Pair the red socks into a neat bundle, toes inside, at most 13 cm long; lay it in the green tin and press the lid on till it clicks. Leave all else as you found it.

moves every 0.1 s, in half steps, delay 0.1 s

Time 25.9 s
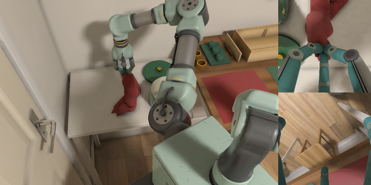C549 R608685354500600500450500587142t500418647i571541647m429541647e649640298 L475689450500600500421500439002t500506647i509494647m493494648e538609429

L491574582500484500500
L492572580500482500500
L491570576502482499500
L492568573503482500500
L491566566503480500500
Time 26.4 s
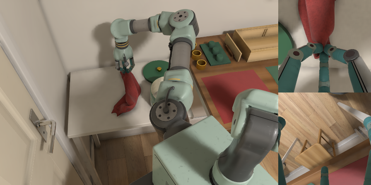C549 R608685354500600500450500587142t500418647i571541647m429541647e649640298 L473704466500600499428499430002t500506647i509494647m493494648e532624434

L493562562503480500500
L494558553502480499500
L495550548502484499500t500484490m522514484
L495540535500486500500t500493494i488508491m513509489
L496526524t500510498i504499497m495499496
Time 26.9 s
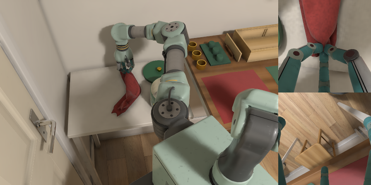C549 R608685354500600500450500587142t500418647i571541647m429541647e649640298 L472715477500600499437500422002t500507647i509494647m493495648e526637437

L497514512t500522500i515492500m483491499
Lt500523501i518489501m480489500
hold
Lt500505500i506496500m493496500
hold
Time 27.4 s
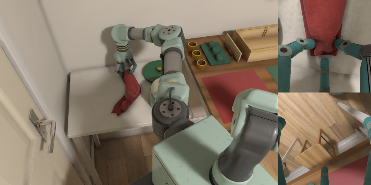C549 R608685354500600500450500587142t500418647i571541647m429541647e649640298 L472718479500600499439500421044t500531647i526485646m474485646e525639437

hold
L499488498
L500478497
L501460494502498499500
L501446489502494499500
L503442472502486499500
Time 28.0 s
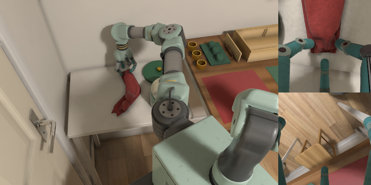C549 R608685354500600500450500587142t500418647i571541647m429541647e649640298 L472714478500600500440500420044t500530647i526485646m474485646e525636437

L505444452500476500500e535460493
L509452428500464500500
L511458412500456500500
L511466402500450500500
L506472395498448501500
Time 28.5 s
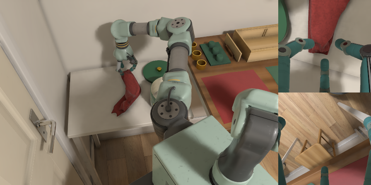C549 R608685354500600500450500587142t500418647i571541647m429541647e649640298 L473705466500600501458501409044t500530647i526485646m474485646e534629435

L498482394498446501500
L489488393500446500500
L484496393500446500500
L480498391499446498500
L477502391499448498500
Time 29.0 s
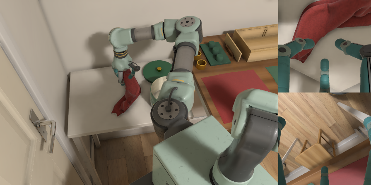C549 R608685354500600500450500587142t500418647i571541647m429541647e649640298 L472703447500600501493501400044t500530647i526485646m474485646e539628433

L475502389499448498500e485502504
L474504390500448500500e481502505
L474504390500446500500
L475502395500448500500
L477502403500452500500
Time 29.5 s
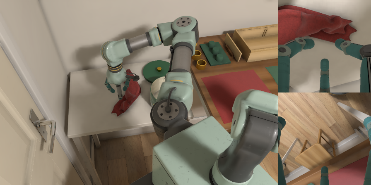C549 R608685354500600500450500587142t500418647i571541647m429541647e649640298 L467704426500600501527501404044t500530647i526485646m474485646e534629435

L482500423497462500500
L488500443497474500500
L493498465498484501500
R500498497 L496498483500492500500
hold
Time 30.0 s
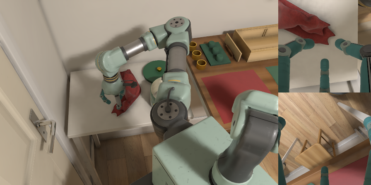C549 R608685354500600500450500587142t500418647i571541647m429541647e649640298 L465705416500600500544500410044t500530647i526485646m474485646e529630436

hold
hold
L504502499
L514506502
L529514508
L540520512
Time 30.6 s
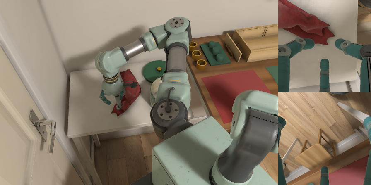C549 R608685354500600500450500587142t500418647i571541647m429541647e649640298 L466705416500600500545500411044t500530647i526485646m474485646e531630435

L540520512
L532516511
L519510505
hold
hold
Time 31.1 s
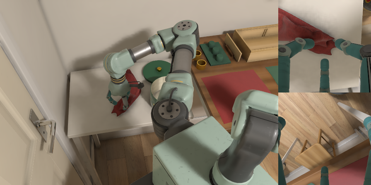C549 R608685354500600500450500587142t500418647i571541647m429541647e649640298 L472709418500600500545500411044t500530647i526485646m474485646e537633434

hold
hold
L499500496t500505500i504497500m496497500
L497502492
L493506485
L488510479
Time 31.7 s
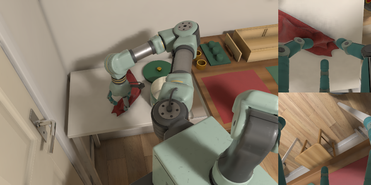C549 R608685354500600500450500587142t500418647i571541647m429541647e649640298 L472710418500600500545500411052t500534647i529483646m471483646e537633434

L485516478
L481520482
L479520486
L476518489
L474514490
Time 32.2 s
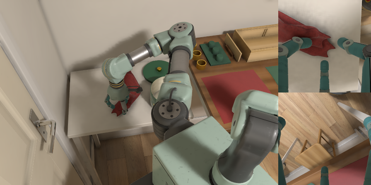C549 R608685354500600500450500587142t500418647i571541647m429541647e649640298 L469713415500600500545500411054t500535647i530482646m470482646e532636436

L473512491
L474508493
L474506493
L479504493
L485502494
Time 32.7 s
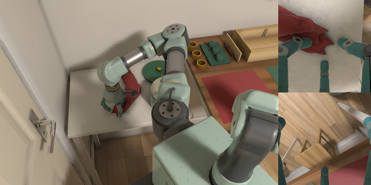C549 R608685354500600500450500587142t500418647i571541647m429541647e649640298 L465716414500600500545500411054t500535647i530482646m470482646e527637436

hold
hold
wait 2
L499490498
L500480497
L509470498
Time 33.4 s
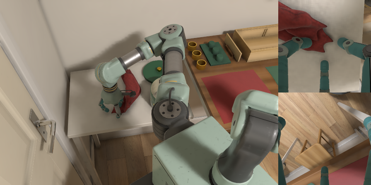C549 R608685354500600500450500587142t500418647i571541647m429541647e649640298 L463716413500600500545500411054t500535647i530482646m470482646e525637437

L517464496
L529472498
L533486497
L527506496
L517520496
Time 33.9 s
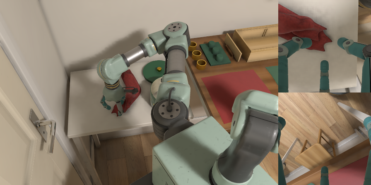C549 R608685354500600500450500587142t500418647i571541647m429541647e649640298 L467711413500600500545500411054t500535647i530482646m470482646e531635436

L506528495
L500528497
L498522497
L498514497
L498506497
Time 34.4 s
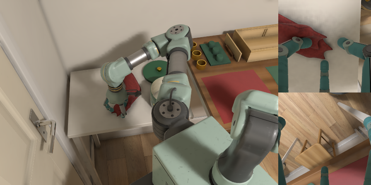C549 R608685354500600500450500587142t500418647i571541647m429541647e649640298 L468717413500600500545500411054t500535647i530482646m470482646e531639436

L496502495
L491500495
L487498493
L481498492
L477498490
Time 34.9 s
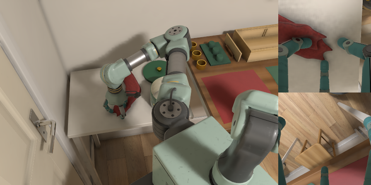C549 R608685354500600500450500587142t500418647i571541647m429541647e649640298 L467717413500600500545500411054t500535647i530482646m470482646e529639436

L474498490
L474496490e474496503
L477496490e480494503
L480496491
L484498492
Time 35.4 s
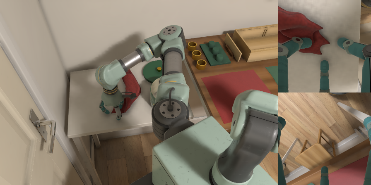C549 R608685354500600500450500587142t500418647i571541647m429541647e649640298 L463717411500600500545500411054t500535647i530482646m470482646e523638437

L488498494
L493498495
hold
hold
hold
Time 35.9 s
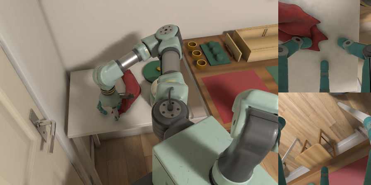C549 R608685354500600500450500587142t500418647i571541647m429541647e649640298 L461718411500600500545500411054t500535647i530482646m470482646e522638437

L499488498
L503478500
L505464503500502500500
L511452507500506500500
L519454511500516500500
L524462514500528500500
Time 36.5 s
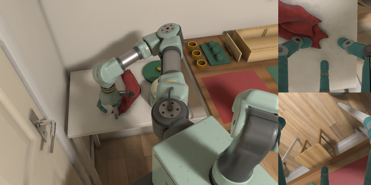C549 R608685354500600500450500587142t500418647i571541647m429541647e649640298 L462713412500600500543500410054t500535647i530482646m470482646e524635437

L530476515500538500500
L531484516500546500500
L534490517500550500500
L534492517500552500500
L532492515502550499500
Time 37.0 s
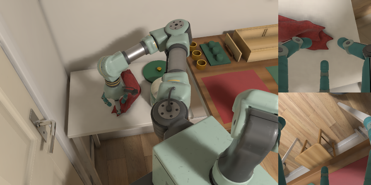C549 R608685354500600500450500587142t500418647i571541647m429541647e649640298 L467709415500600500522500402054t500535647i530482646m470482646e531632436

L531492513502546499500
L524494511502536499500
L516494508500526500500
L510496503
hold
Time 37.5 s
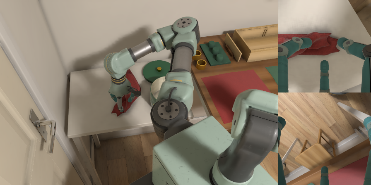C549 R608685354500600500450500587142t500418647i571541647m429541647e649640298 L472708418500600500494500400054t500535647i530482646m470482646e537629434

hold
hold
hold
L503504498
L506512498
L510524497
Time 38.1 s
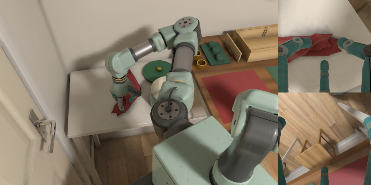C549 R608685354500600500450500587142t500418647i571541647m429541647e649640298 L473709418500600500491500400054t500535647i530482646m470482646e538629434

L512534496
L510540497
L508542497
L503534498
L500524497
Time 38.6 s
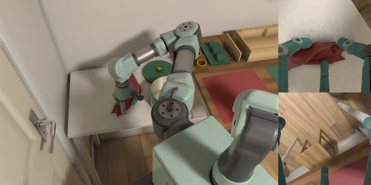C549 R608685354500600500450500587142t500418647i571541647m429541647e649640298 L475716418500600500491500400054t500535647i530482646m470482646e539635434

hold
hold
L500500497
Lt500496500i497502500m503502500
Lt500495500m504503500
L499498498t500495500i497502500
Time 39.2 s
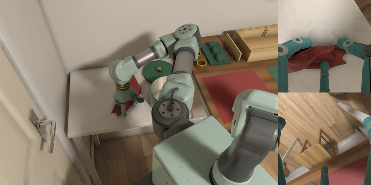C549 R608685354500600500450500587142t500418647i571541647m429541647e649640298 L475718418500600500491500400050t500533647i529483646m471483646e539636434

Lt500495500i497502500m504502500e500492500
Lt500495500i497502500m504502500
Lt500495500i497502500m504502500
Lt500495500i497502500m504502500
Lt500495500i497502500m504502500
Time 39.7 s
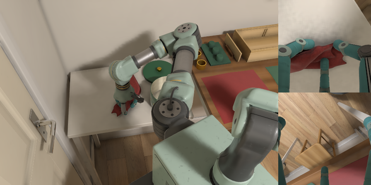C549 R608685354500600500450500587142t500418647i571541647m429541647e649639298 L475718418500600500491500400037t500525647i524486646m477487646e538635434

Lt500495500i497502500m504502500
Lt500495500i497502500m504503500
Lt500495500i497502500m504503500
Lt500495500i497502500m504503500
Lt500495500i497502500m504502500
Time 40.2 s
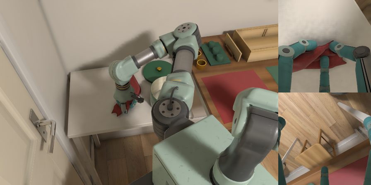C549 R608685354500600500450500587142t500418647i571541647m429541647e649639298 L475718418500600500491500400025t500517647i520488646m482490647e538635434

Lt500495500i497502500m504502500
Lt500495500i496502500m505502500
Lt500495500m505503500
Lt500495500i496502500m505503500
Lt500495500i496502500m505503500
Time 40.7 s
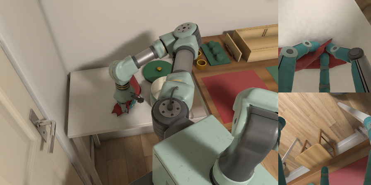C549 R608685354500600500450500587142t500418647i571541647m429541647e649639298 L475718418500600500491500400011t500510647i516491646m488493647e538635434

Lt500495500m505503500
Lt500495500i496502501m505503500
Lt500494499i496502500m505503499
Lt500495499i496503500m506504499
Li495504499m507504499
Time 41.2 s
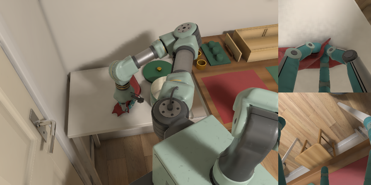C549 R608685354500600500450500587142t500418647i571541647m429541647e649639298 L475718418500600500491500400001t500505648i511493647m493496648e538635434

Li494504499
Li493505499
Lt500490496i490506495m511507493
Lt500484492i483510489m519511487
Lt500479488i477514483m525515481
hold
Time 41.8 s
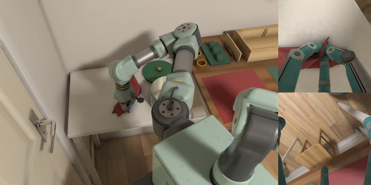C549 R608685354500600500450500587142t500418647i571541647m429541647e649639298 L475718418500600500491500400000t500504648i510493649m494496649e538635434

L498498497
L496498498
L494498499
L493498501
L493498501
L493498501
L493496501
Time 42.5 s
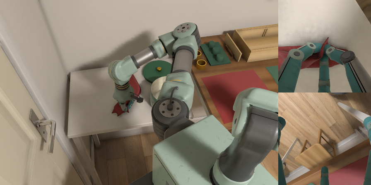C549 R608685354500600500450500587142t500418647i571541647m429541647e649639298 L474718418500600500491500400000t500504648i510493649m494496649e537635434

L493496501
L493498501
L494498499
L494498499
L494498499
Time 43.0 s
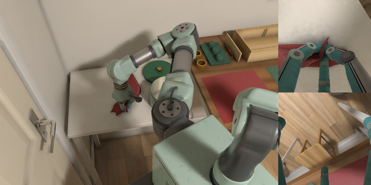C549 R608685354500600500450500587142t500418647i571541647m429541647e649639298 L473718419500600500491500400000t500504648i510493649m494496649e536635435

hold
L496498498
hold
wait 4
L498494497500506500500
L495490497500512500500
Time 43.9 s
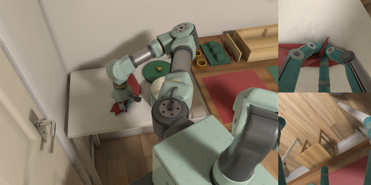C549 R608685354500600500450500587142t500418647i571541647m429541647e649639298 L473718419500600500491500400000t500504648i510493649m494496649e536635435

L491484495500522500500
L487480493500532500500
L483480491500540500500
L478482489500544500500
L478490489502548499500
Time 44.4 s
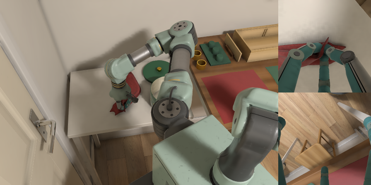C549 R608685354500600500450500587142t500418647i571541647m429541647e649639298 L471716418500600500474500403000t500504648i510493649m494496649e533632435

L476494489500548500500
L476498489500550500500
L477500487500548500500
L480504488500542500500
L484508490500534500500
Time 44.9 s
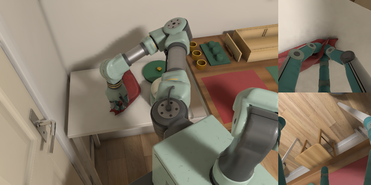C549 R608685354500600500450500587142t500418647i571541647m429541647e649639298 L466715416500600500445500417000t500504648i510493649m494496649e527630436

L488512492
L492512493
hold
hold
hold
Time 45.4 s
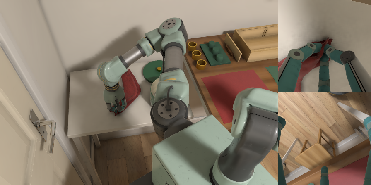C549 R608685354500600500450500587142t500418647i571541647m429541647e649639298 L464717415500600500435500424000t500504648i510493649m494496649e525631436

hold
Lt500484490i481512486m521513484
Lt500501496i494505493m505504493
Lt500521500i510496497m486493497
Lt500522499i515492499m480489498
Lt500523500i518490501m479488500
Lt500511499i511494501m487493500
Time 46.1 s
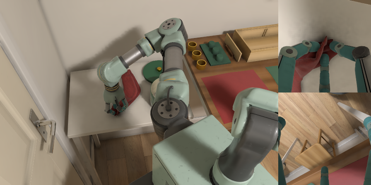C549 R608685354500600500450500587142t500418647i571541647m429541647e649639298 L464718415500600499435500424034t500526647i522487646m479488646e525631436

Li504498500m495497500
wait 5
L500494497
L498488497
L498478497
L496466498
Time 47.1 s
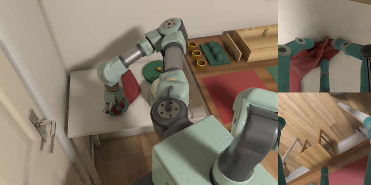C549 R608685354500600500450500587142t500418647i571541647m429541647e649639298 L464717415500600499435500424045t500530646i526485646m474485646e525631436

L496458498502494499500
L496458498502486499500
L496466498500474500500
L496476498500464500500
L497484500500456500500
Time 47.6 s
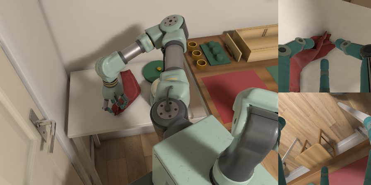C549 R608685354500600500450500587142t500418647i571541647m429541647e649639298 L464710415500600500442500419045t500530646i526485646m474485646e525628436

L497488500500452500500
L498490497500450500500
L498490497500450500500
L498490497500450500500
L499490498500450500500
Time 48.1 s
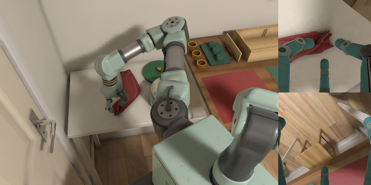C549 R608685354500600500450500587142t500418647i571541647m429541647e649639298 L463709415500600500470500405045t500530646i526485646m474485646e526630436

L498490497500450500500
L499490498500450500500
L498490497500450500500
L499490498500450500500
L498490497501450502500
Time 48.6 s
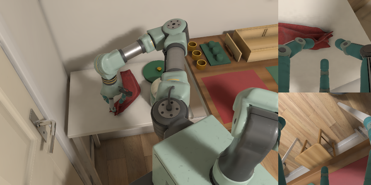C549 R608685354500600500450500587142t500418647i571541647m429541647e649639298 L463707416500600500502500400045t500530646i526485646m474485646e527632436

L499490498501450502500
L499490498500450500500
L499492498500454500500
L499492498502460499500
L498494497502470499500e506502501
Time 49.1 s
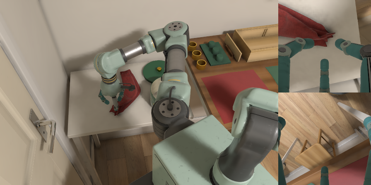C549 R608685354500600500450500587142t500418647i571541647m429541647e649639298 L463706416500600500537500407045t500530646i526485646m474485646e528635436

L498494497502480499500
hold
hold
hold
hold
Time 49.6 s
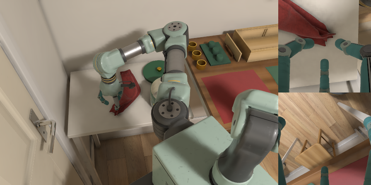C549 R608685354500600500450500587142t500418647i571541647m429541647e649640298 L463705416500600500545500410045t500530646i526485646m474485646e528635436

L499502498
L499508498
L499520498500504500500
L496532498
L496544498500508500500
L494552499500508500500
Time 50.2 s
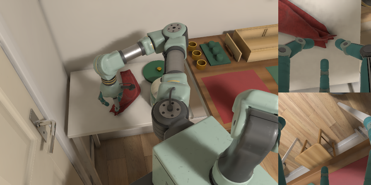C549 R608685354500600500450500587142t500418647i571541647m429541647e649640298 L463710416500600500543500410045t500530646i526485646m474485646e527637436

L494554499500508500500
L494550499500508500500t500496500i497502500m503502500
L496538498t500495500i496502500
L499526498i496502500m504502500
L499514498t500495500i496502500m504502500
